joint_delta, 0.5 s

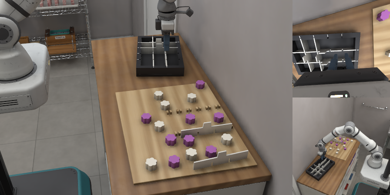R joints -13 44 90 0 46 22, 642 131 103, 0 0 -100, -16 -99 0, 22. Torso joints 544. Base. Camera 325 -1080 723, 15 80 -57, 98 -19 -1

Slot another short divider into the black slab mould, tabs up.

R617493517495494356500 B500500500
